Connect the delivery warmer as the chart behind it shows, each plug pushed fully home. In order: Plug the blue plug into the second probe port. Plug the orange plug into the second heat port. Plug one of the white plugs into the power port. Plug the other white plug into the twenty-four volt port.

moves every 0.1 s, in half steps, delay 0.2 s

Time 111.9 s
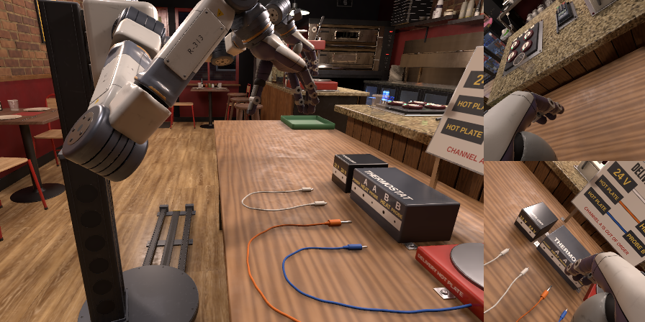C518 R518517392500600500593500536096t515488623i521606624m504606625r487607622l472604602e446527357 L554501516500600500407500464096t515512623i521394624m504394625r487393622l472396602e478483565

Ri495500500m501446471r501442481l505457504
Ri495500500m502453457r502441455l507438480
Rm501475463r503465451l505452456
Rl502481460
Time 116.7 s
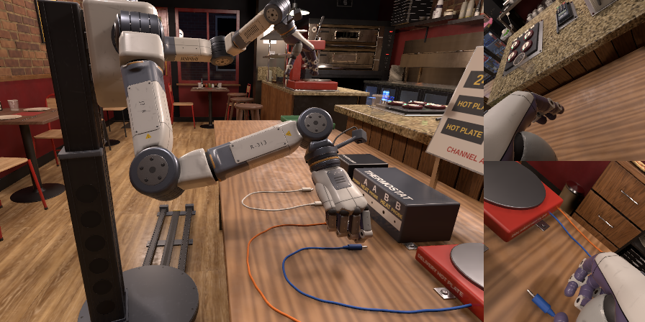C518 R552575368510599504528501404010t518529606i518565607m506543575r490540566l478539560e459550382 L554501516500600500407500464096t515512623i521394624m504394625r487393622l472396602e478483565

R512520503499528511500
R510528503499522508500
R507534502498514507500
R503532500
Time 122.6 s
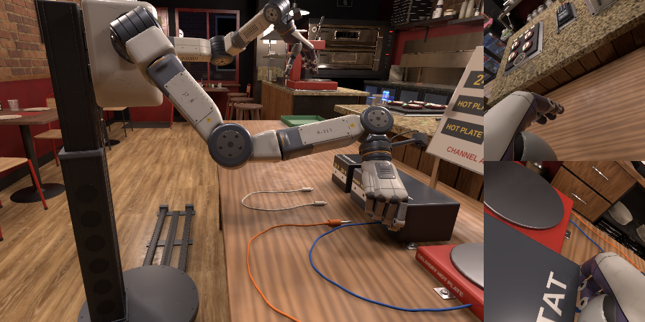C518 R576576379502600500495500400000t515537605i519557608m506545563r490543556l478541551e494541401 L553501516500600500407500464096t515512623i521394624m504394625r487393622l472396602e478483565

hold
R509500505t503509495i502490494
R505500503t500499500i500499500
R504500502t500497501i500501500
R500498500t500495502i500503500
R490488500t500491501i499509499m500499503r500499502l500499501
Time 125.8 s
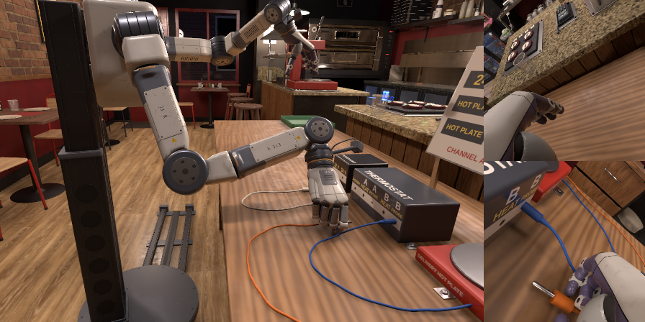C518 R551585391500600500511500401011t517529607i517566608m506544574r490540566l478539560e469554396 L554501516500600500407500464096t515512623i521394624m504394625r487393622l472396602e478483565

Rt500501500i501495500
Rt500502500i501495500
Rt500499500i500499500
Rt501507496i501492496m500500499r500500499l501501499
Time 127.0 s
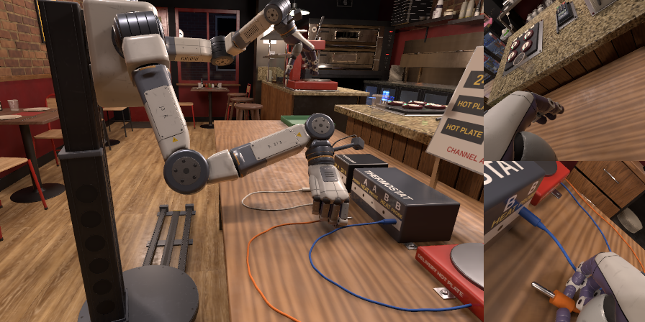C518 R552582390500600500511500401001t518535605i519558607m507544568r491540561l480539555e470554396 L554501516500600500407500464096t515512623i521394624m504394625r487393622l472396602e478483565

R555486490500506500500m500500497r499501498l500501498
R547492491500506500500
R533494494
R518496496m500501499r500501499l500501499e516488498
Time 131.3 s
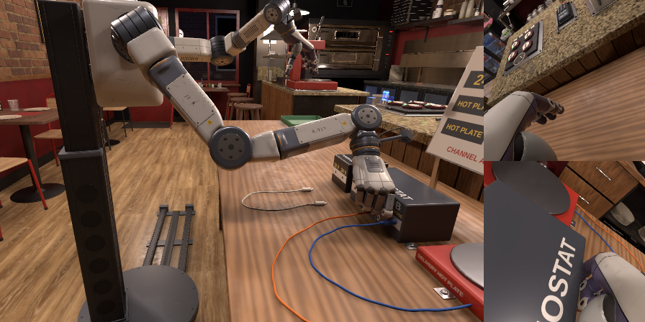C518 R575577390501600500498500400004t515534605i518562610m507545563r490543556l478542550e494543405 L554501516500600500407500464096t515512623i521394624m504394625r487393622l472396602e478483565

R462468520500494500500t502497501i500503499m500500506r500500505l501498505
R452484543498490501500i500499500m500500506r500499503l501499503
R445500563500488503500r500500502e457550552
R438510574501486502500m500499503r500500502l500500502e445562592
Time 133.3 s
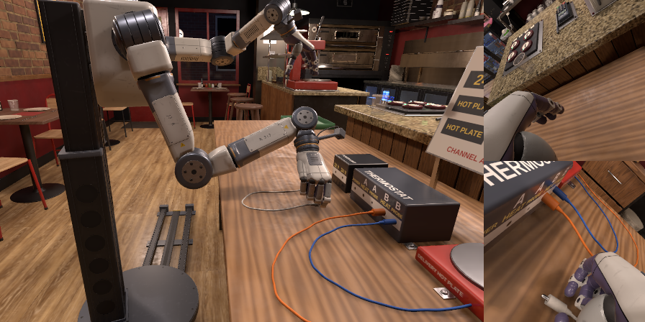C518 R549583415499600500515500401011t517528606i518566607m507544573r490540566l479539559e469561425 L554501516500600500407500464096t515512623i521394624m504394625r487393622l472396602e478483565

hold
hold
Rt500505500i500496501
hold
Ri500496501
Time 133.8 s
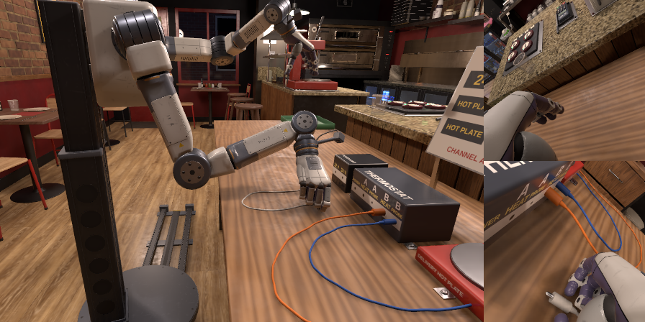C518 R549585415500600500515500401012t517528606i518566607m507544574r490540566l479539559e468562425 L554501516500600500407500464096t515512623i521394624m504394625r487393622l472396602e478483565

Ri500495500
Rt500501500
R500504500500500500500t500502500i500495500
Ri500500501
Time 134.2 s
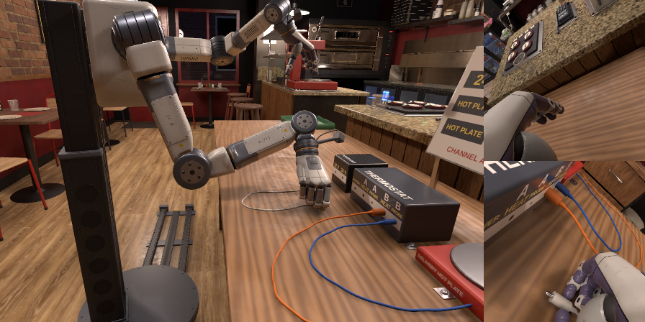C518 R549585415500600500515500401004t517533606i518560608m507544574r490540566l479539559e468562425 L554501516500600500407500464096t515512623i521394624m504394625r487393622l472396602e478483565

Rt501506497i501494497m500499499r500500499l500500499
R500504503t502513492i503487492m500500497r500500497l500500498
Rt503519488i504482488l500500497
R501500502m500500497r500500497
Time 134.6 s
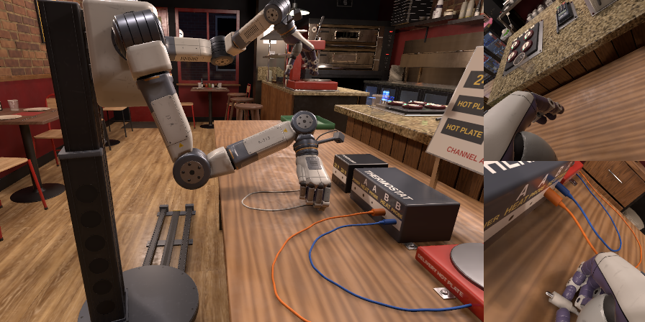C518 R549585415500600499515499401001t517535606i518558607m507544573r490540566l479539559e467562425 L554501516500600500407500464096t515512623i521394624m504394625r487393622l472396602e478483565

R501488502i504482489m500500497r500500497l501501498
R505476503500502500500m500500497r500500497l501501498
R519466508500504497500m500500497r500500497l501501498
R534464514500508497500i504481488m500500497r500500497l500500498
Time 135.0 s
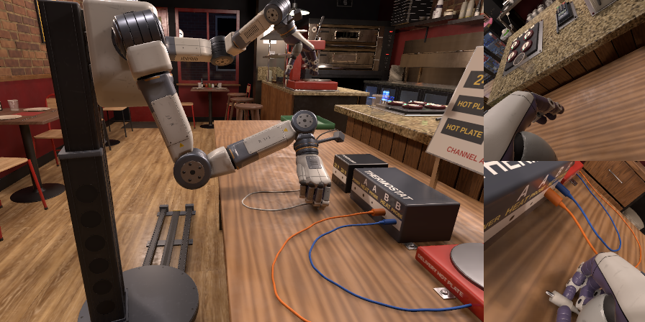C518 R549583415500600500514500401000t518536605i519557607m507544569r491540562l479540556e468562426 L554501516500600500407500464096t515512623i521394624m504394625r487393622l472396602e478483565

R550472522500510500500
R555484525500510500500m500500497r499501498l500500498
R549492523500508500500
R535496516500506497500
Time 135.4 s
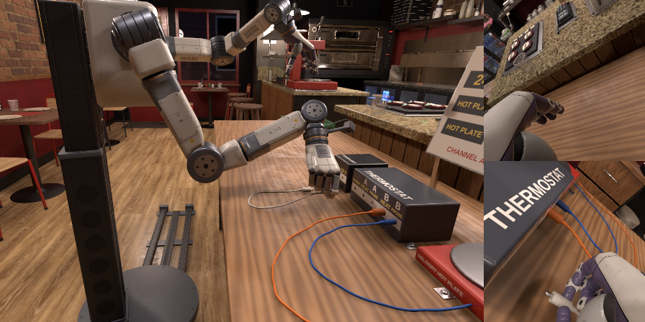C518 R557577418500600500509500400000t518536605i519557607m507544565r491540559l479540553e476558429 L554501516500600500407500464096t515512623i521394624m504394625r487393622l472396602e478483565

R517498509m500501499r500501498l500501499
hold
R500500500
Rr500502499
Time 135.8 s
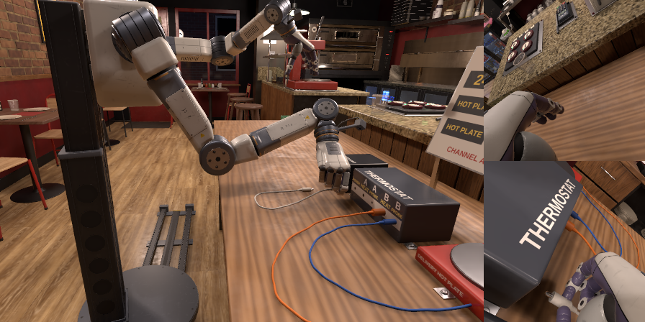C518 R563577421501600500505500400000t518536605i519557607m507545563r490541557l479541551e483554433 L554501516500600500407500464096t515512623i521394624m504394625r487393622l472396602e478483565

hold
R508500501
R520498502
R527498505500500503500
R524500504
R520498502
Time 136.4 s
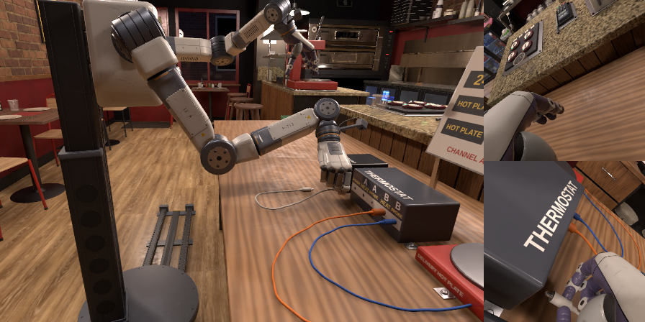C518 R565577421502600500505500400000t518536605i519557607m507545563r490543556l478541551e484554433 L554501516500600500407500464096t515512623i521394624m504394625r487393622l472396602e478483565

R514498502
R511498501
R510500503502502499500
R510500503502504499500
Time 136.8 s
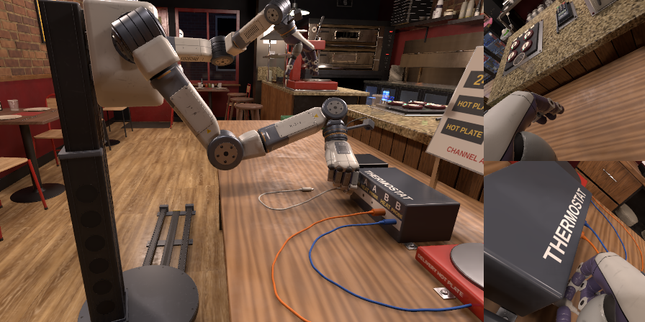C518 R569576422500600500505500400000t517536605i519557607m507545563r490543556l478541551e488551434 L554501516500600500407500464096t515512623i521394624m504394625r487393622l472396602e478483565

R509500505499508498500
R512500506499510498500
R512500506500510500500
R514500505500508500500t504517490i504481486
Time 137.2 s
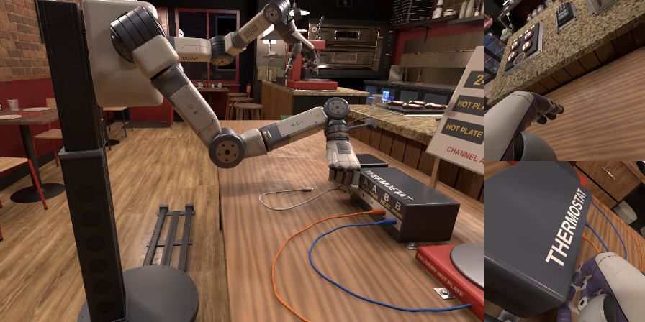C518 R570576422501600500502500400000t517536605i519557607m507545563r490543556l478541551e489550435 L553501516500600500407500464096t515512623i521394624m504394625r487393622l472396602e478483565

R515500503500506500500
R517500502
R520500502
R517500502
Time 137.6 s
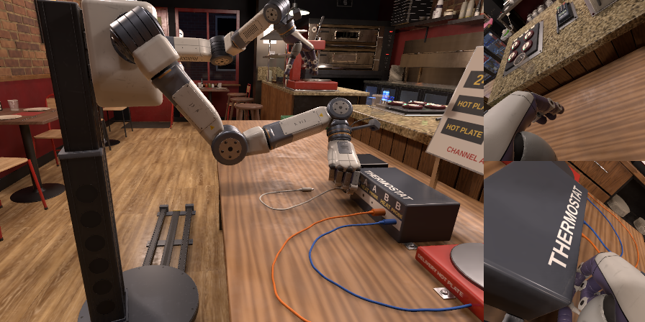C518 R570576423501600500496500400000t516537605i519557607m507545563r490543556l478541551e491548437 L553501516500600500407500464096t515512623i521394624m504394625r487393622l472396602e478483565

hold
R512500503
hold
hold
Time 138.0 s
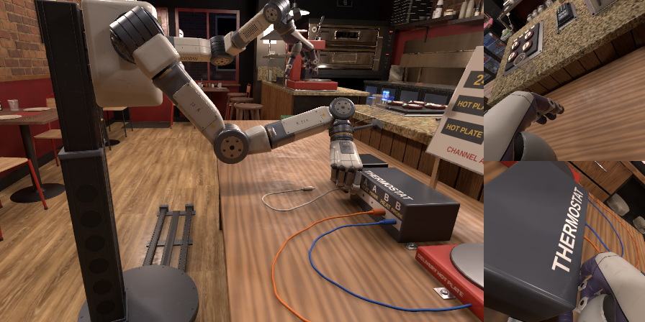C518 R572576422501600500495500400000t515537605i519557607m507545563r490543556l478541551e493547437 L553501516500600500407500464096t515512623i521394624m504394625r487393622l472396602e478483565

R508500504t503509496i502489494
R504500502t501500500i500499500
R501500502t500498500i500502500
R498498501t500496501i499503499
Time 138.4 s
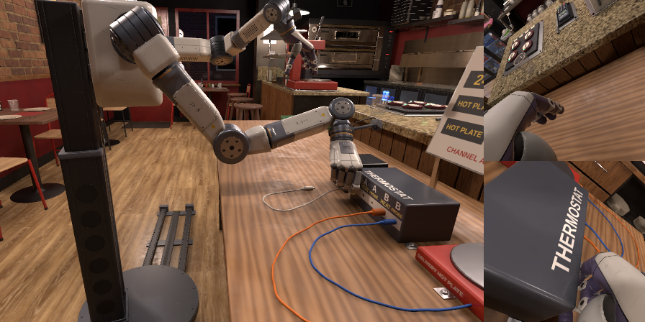C518 R572576422501600500495500400000t515536605i519558608m507545563r490543556l478541551e492548437 L553501516500600500407500464096t515512623i521394624m504394625r487393622l472396602e478483565

R490486500t500493500i499507499m500499503r500499502l500499502
R480472500t502493500i499507499m500499507r500496503l501497503e494506489
R466466509500494500500t502496500i499505500m500498507r500499505l500498505e482514499
R455474520501488502500t502499501i500501501m499500506r500499503e464524523
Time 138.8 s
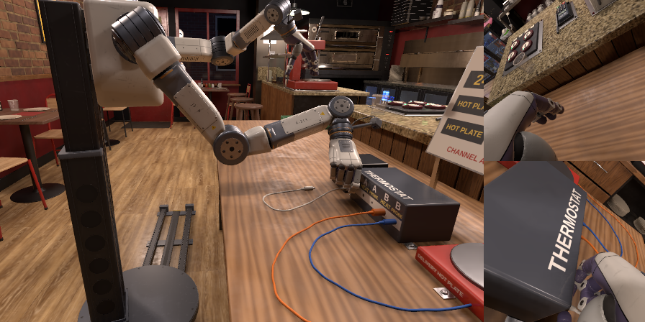C518 R571574423501600500496500400009t515530605i518564607m507544565r490542557l478541552e492548437 L554501516500600500407500464096t515512623i521394624m504394625r487393622l472396602e478483565

R438490541500480503500m499500504r500501505l501500503e442534536
R428506557498472501500i500499500m500500503l501500502e427540530
R427516562498470501500m500500502
R434520555500472503500r500500502l500500502
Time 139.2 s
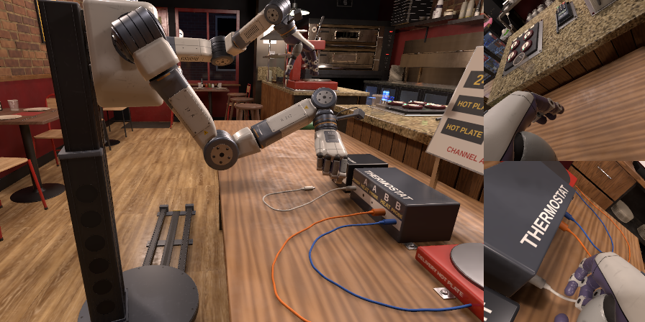C518 R560570428500600500506500400012t517528606i518566608m506543573r490541563l479539557e485553440 L554501516500600500407500464096t515512623i521394624m504394625r487393622l472396602e478483565

R451518541500480503500
R468514528501486502500r500499501e467516493
R482508516r500499501e483508491
R494504505500498500500
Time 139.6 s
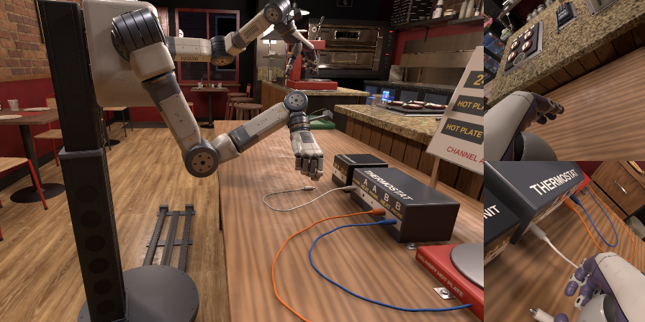C518 R548574438500600500523500403012t517528606i517566608m506543574r490541565l479539559e470559442 L554501516500600500407500464096t515512623i521394624m504394625r487393622l472396602e478483565

hold
hold
hold
R503514500500502500500
R503530500
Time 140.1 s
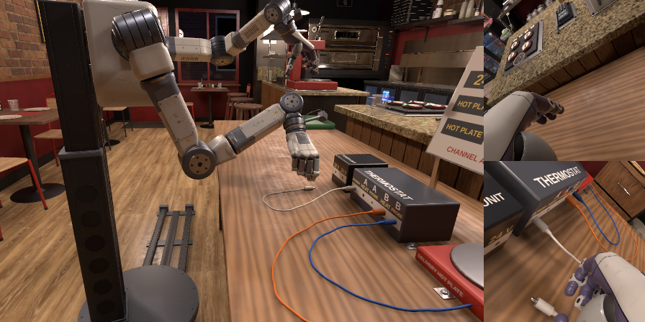C518 R547575440500600500525500403012t517528606i517566608m506543574r490540566l479539559e468560441 L554501516500600500407500464096t515512623i521394624m504394625r487393622l472396602e478483565

R503542500501504502500
R503542500e494504489
R503534500500502500500e496504485
R502522499
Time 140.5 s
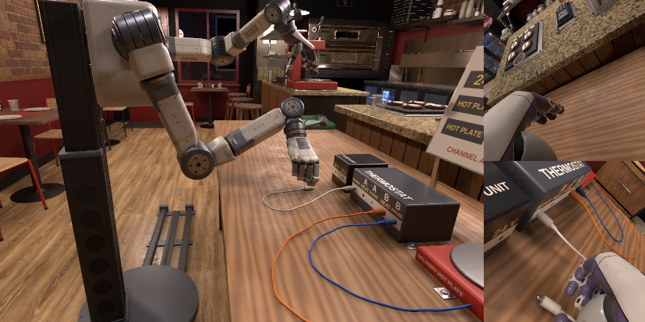C518 R547580440500600500524500403012t517528606i517566608m506543574r490540566l479539559e467561442 L554501516500600500407500464096t515512623i521394624m504394625r487393622l472396602e478483565

R500510500
hold
hold
R500502500t500505500i500495500
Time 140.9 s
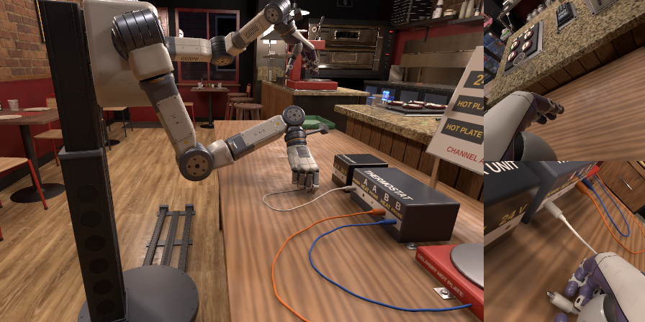C518 R548585440500600500523500403012t517528606i517566607m506543574r490540566l479539559e467561440 L554501516500600500407500464096t515512623i521394624m504394625r487393622l472396602e478483565

hold
hold
Ri500495500
Rt500501500
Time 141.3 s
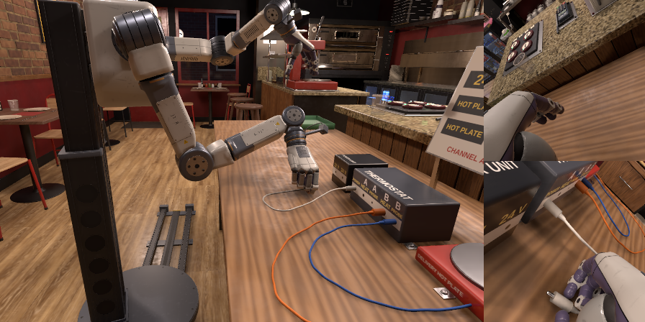C518 R548585440500600500523500403006t517532606i518562607m506543574r490540566l479539559e466561440 L554501516500600500407500464096t515512623i521394624m504394625r487393622l472396602e478483565

Rt500502500i500496500
Rt501500500i500500501
Rt501506496i501493496m500500499r500500499l500501499
Rt502514492i503486492m500500497r500500497l500500498
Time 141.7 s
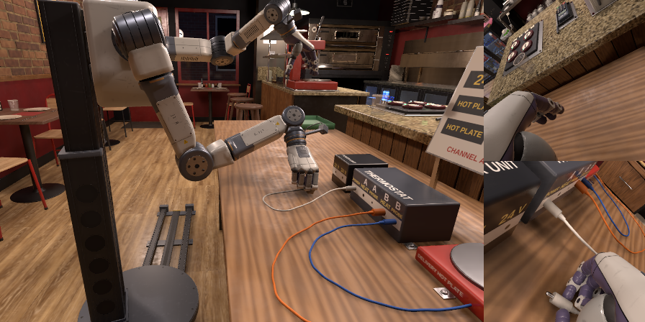C518 R548585440500600500523500403003t517534607i518559608m506543574r490540566l479539559e466561440 L554501516500600500407500464096t515512623i521394624m504394625r487393622l472396602e478483565

Rt502519488i504482488m500500497l501500497
R500494500m500500497r500500497l501501497
R500482500t502519490i504482489m500500497r500500497l501501497
R511470501500504500500m500500497r500500497
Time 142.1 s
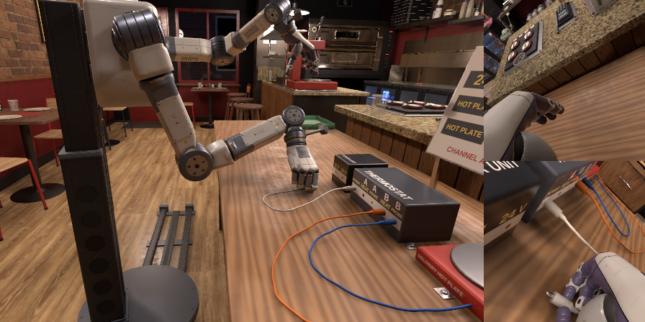C518 R548585440500600500523500403000t518536604i519557606m506543571r490540563l479539557e466561440 L554501516500600500407500464096t515512623i521394624m504394625r487393622l472396602e478483565

R527464502500510500500m500500497r500500497l500500498
R542468502500516497500i504481487m500500497r500500497l500500498
R555478502500520497500
R554488504500518497500m500500497r499501498l500501498
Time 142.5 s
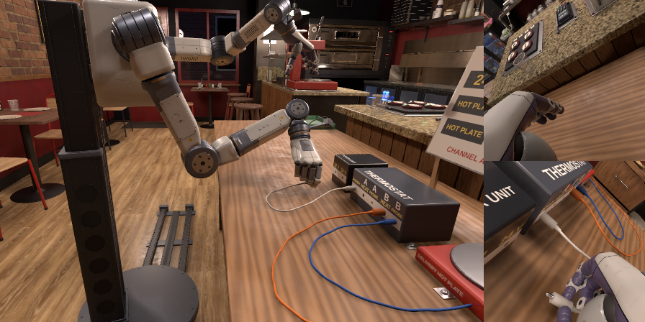C518 R551579440500600500518500402000t517537605i518557607m506543567r491540559l479540554e470560441 L554501516500600500407500464096t515512623i521394624m504394625r487393622l472396602e478483565

R542494505500514500500
R525496503500510500500
Rm500501499r500501499l500501499
hold
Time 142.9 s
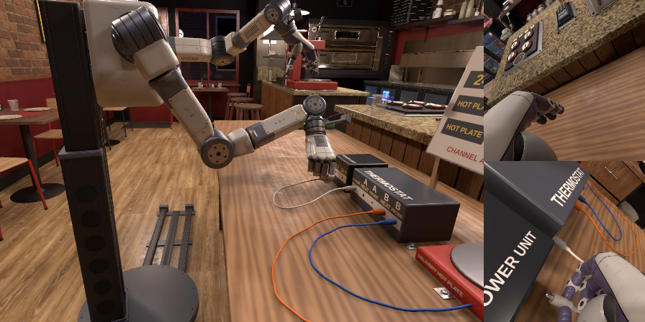C518 R561577441501600500507500400000t517537605i519557607m506543564r490541557l479541552e481554446 L554501516500600500407500464096t515512623i521394624m504394625r487393622l472396602e478483565

hold
R514500499499504498500t504517490m500501500r500502499
R527500502499508498500
R530500502500508500500
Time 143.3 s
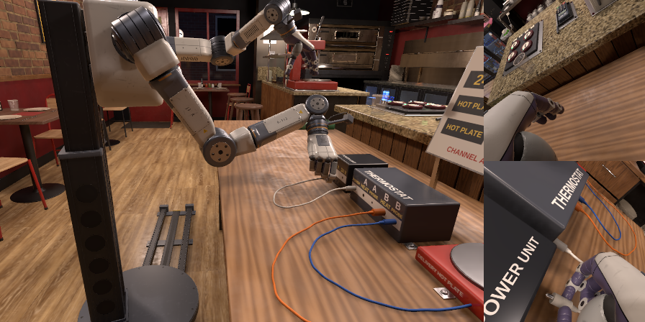C518 R561576441501600500505500400000t517537605i519557607m506544563r490542556l478542551e482553446 L554501516500600500407500464096t515512623i521394624m504394625r487393622l472396602e478483565

R521500501
R514500502
R511498501
R510500503500502497500
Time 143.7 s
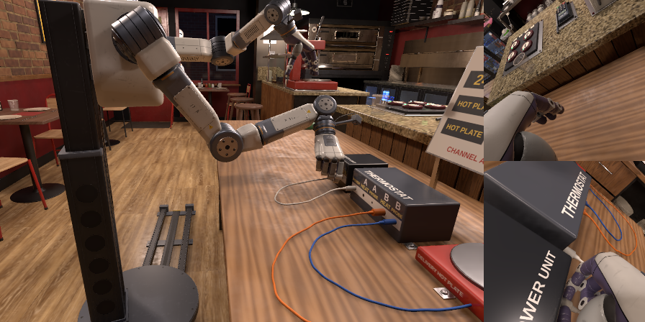C518 R567577441501600500501500400000t518536605i519557607m506545563r490543556l478542551e487549448 L554501516500600500407500464096t515512623i521394624m504394625r487393622l472396602e478483565

R511500501
R511500504500504500500
R512500503500504500500
R512500503500504500500
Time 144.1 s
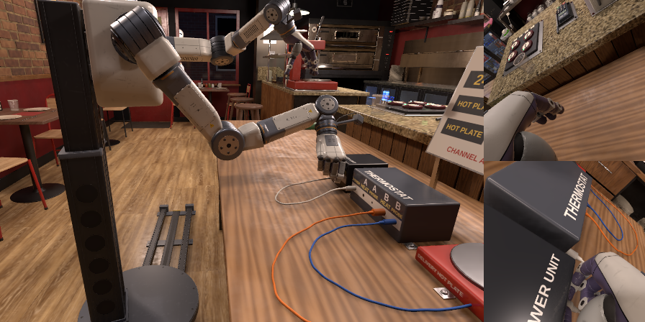C518 R568576441502600500500500400000t517536605i519557608m506545563r490543556l478542551e488548448 L553501516500600500407500464096t515512623i521394624m504394625r487393622l472396602e478483565

R515498503500504500500
R515498503
R517500502500502500500
R518500501
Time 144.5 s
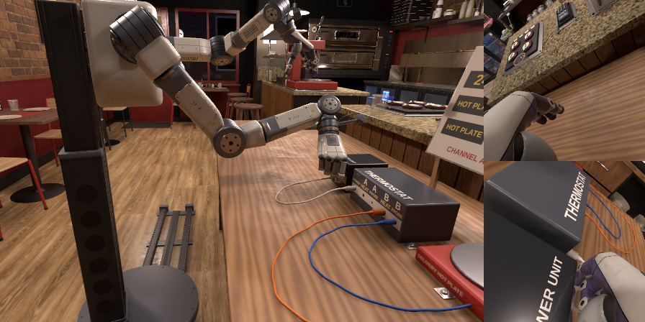C518 R569576442501600500496500400000t516537605i519557608m506545563r490543556l478542551e490547449 L553501516500600500407500464096t515512623i521394624m504394625r487393622l472396602e478483565

R518500501t505517491i504481485
R514500502
hold
hold
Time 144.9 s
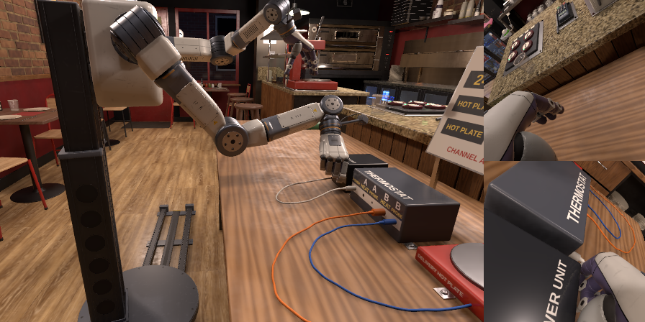C518 R570576441501600500495500400000t515537605i519557608m506545563r490543556l478542551e491546449 L553501516500600500407500464096t515512623i521394624m504394625r487393622l472396602e478483565

hold
R508500501t503509496i502489493
R506500501t501500500i500499500
R503500500t500498500i500502500
R498498501t500496502i500503500
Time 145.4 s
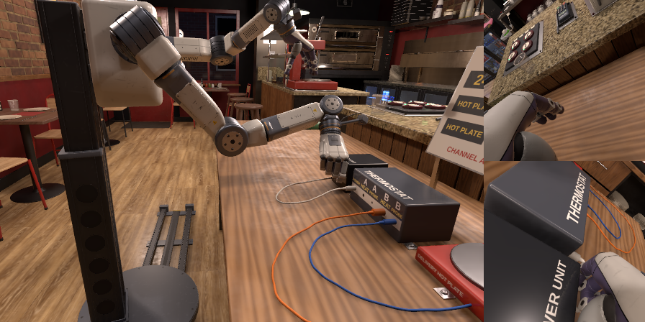C518 R570576441502600500495500400000t515536605i518558608m506545563r490543556l478542551e491546449 L553501516500600500407500464096t515512623i521394624m504394625r487393622l472396602e478483565

R490488500t500489500i499510499m500499503r500499502l500499501
R482474499t501484500i498516499m500499507r500496503l501497503
R473462498502498499500t501490500i498512499m500498507r500499505l501498505e481510512
R466456496500494497500t501496501i499505500m500500506r500499504e469514525
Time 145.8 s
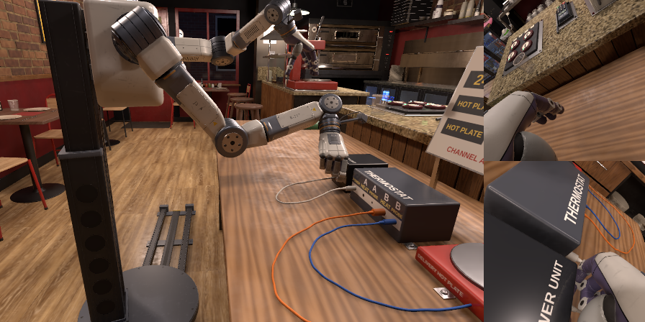C518 R569575442502600500496500400012t515528606i518565608m506544565r490542557l478541551e491546449 L554501516500600500407500464096t515512623i521394624m504394625r487393622l472396602e478483565

R449454494501484494500m500500504r500501505l500500502e450526524
R435452492499476493500t501500500i500499500m500500503l500500503e436536512
R424452491501472492500i500499500m500500502r500500502e430540502
R423452492500472490500r500500502l500500503e432536497
